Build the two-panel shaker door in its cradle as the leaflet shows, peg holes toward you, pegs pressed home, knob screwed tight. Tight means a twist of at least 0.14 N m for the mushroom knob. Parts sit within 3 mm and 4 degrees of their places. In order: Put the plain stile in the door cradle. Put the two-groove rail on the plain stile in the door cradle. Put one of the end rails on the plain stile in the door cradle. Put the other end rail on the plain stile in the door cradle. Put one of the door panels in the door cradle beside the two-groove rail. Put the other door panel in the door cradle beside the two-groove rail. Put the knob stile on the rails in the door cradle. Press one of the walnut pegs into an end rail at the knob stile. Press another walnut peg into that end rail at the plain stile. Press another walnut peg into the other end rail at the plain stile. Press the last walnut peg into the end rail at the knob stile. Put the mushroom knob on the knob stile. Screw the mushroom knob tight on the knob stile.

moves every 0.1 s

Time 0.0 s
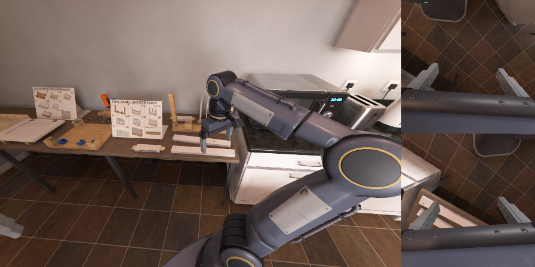C539 R517590346500600500417500444110e568543287 L393585266500600500417500444110e426539197 E465539

R500499499 L500500499
R500497499 L500497499
R500492499e500492500 L500491499e500492500
R501484499e500483500 L501483500e500483500
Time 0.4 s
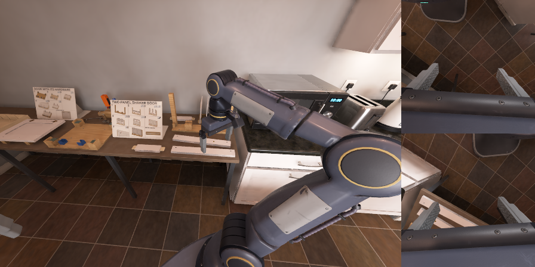C539 R517590346500600500417500444110e568542287 L392584266500600500417500444110e426539197 E465539

R501477499e500477500 L501477500e500477500
R501471499e500477500 L501472499e500477500
R500472499e499478501 L500472499e500478500
R500476499e499478500 L500476499e500478500
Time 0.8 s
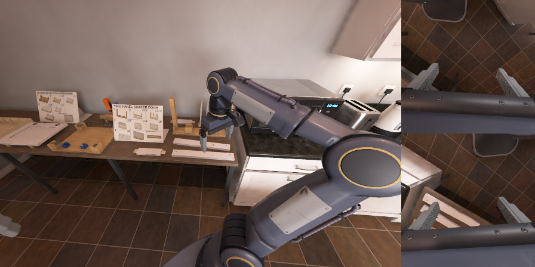C539 R517588346500600500417500444110e567544287 L393583267500600500417500444110e426540197 E465539

R500479500e500478500 L500479499e500478500
R500479500e500478500 L501479499e500478499
R500478499e500478500 L501478499e500478500
R501477499e500478500 L500477499e500478500
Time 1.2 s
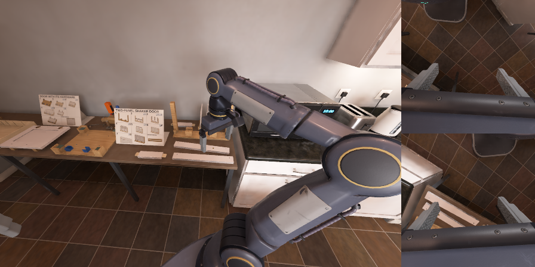C539 R517589346500600500417500444110e567543287 L393583266500600500417500444110e426540197 E465539

R501480499e501479500 L500480499e500479500
R500484500e501479499 L501485499e501479499
R500493499e501487499 L501493499e501487499
hold
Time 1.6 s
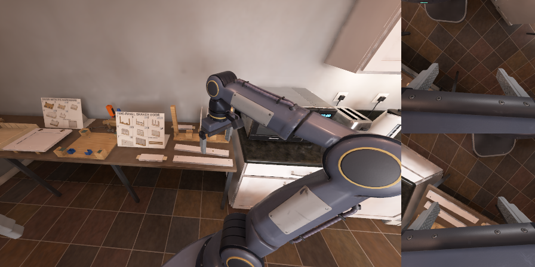C539 R517591346500600500417500444110e567542287 L393585266500600500417500444110e426539197 E465539

hold
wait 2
E501502
E509514
E520533
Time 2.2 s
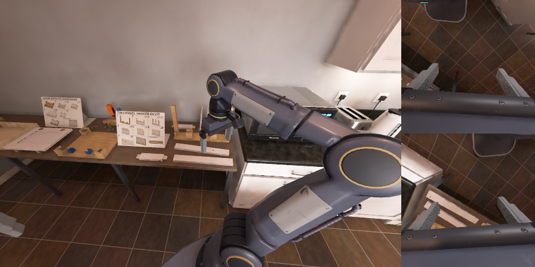C540 R518590346500600500417500445110e568542287 L393584267500600500417500444110e426539198 E466540

E527543
E522536
hold
hold
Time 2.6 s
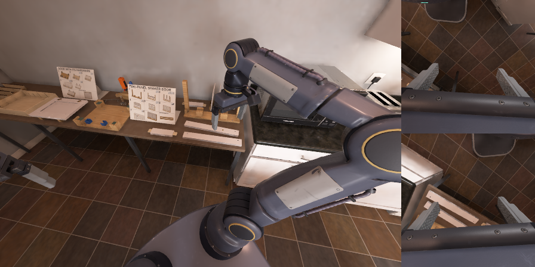C548 R528587345500600500412500452110e573540282 L397582278500600500412500452110e424536206 E471548

hold
hold
hold
hold
R496511508500500500469
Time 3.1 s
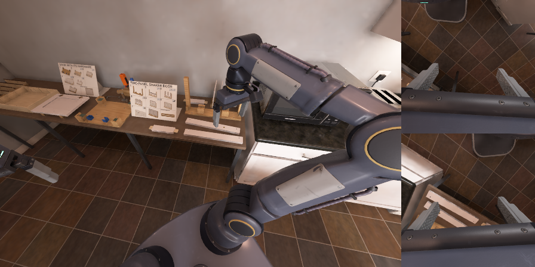C549 R529587345500600500412500453110e573539282 L397581280500600500412500453110e423536207 E471549

R492525517
R488540527
R487549533
R489554536
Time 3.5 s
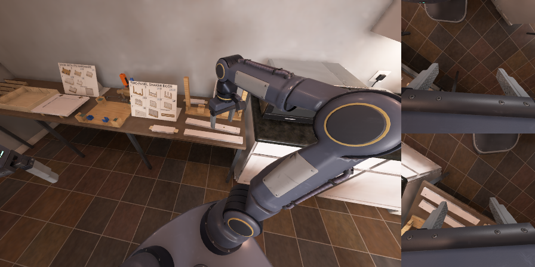C549 R524605357500600499412500453079e562535288 L397581280500600500412500453110e423536207 E471549

R492554536
R495554536
R497556537
R499553536501496501500
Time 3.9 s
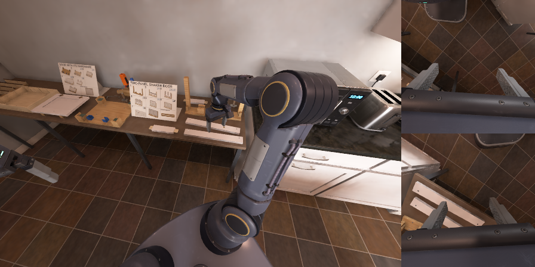C549 R522627372500600499412500453079e544535303 L397581280500600500412500453110e423536207 E471549

R500553536501490501500
R502552536501484500500
R504551536501480500500
R505551536501477501500
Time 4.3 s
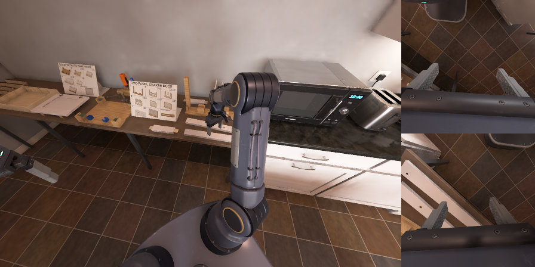C549 R524649387501600499425500434079e533544322 L397581280500600500412500453110e424536207 E471549

R507549536501477501500
R508549537501477501500
R509548538501477500500
R511548539501476500500
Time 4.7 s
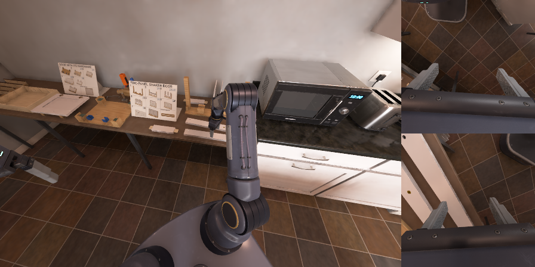C549 R527669403500600499450499413079e532560340 L397581279500600500412500453110e424536207 E471549

R512546538501477501500
R513543536501479501500
R512538533501482500500
R509529525501488500500
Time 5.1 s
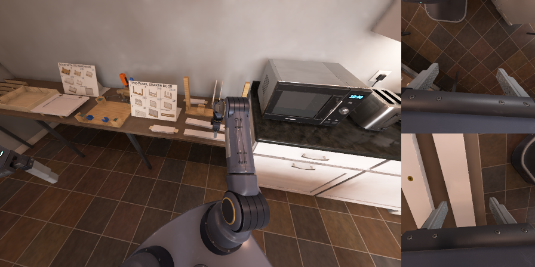C549 R532687416500600499476499403079e535580352 L397581279500600500412500453110e423536206 E471549

R505521516501494501500
R503511508501497500500
R501503502501499500500
hold
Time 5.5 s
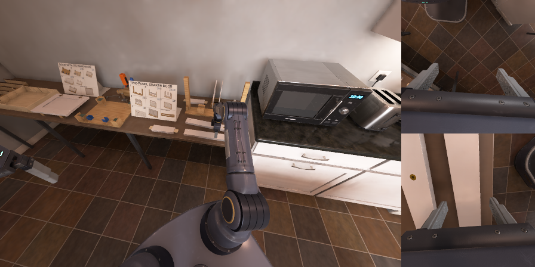C549 R533691420500600499480499402079e536588355 L397581279500600500412500453110e424536206 E471549

hold
L500500499
hold
R500498499
hold
R500498499
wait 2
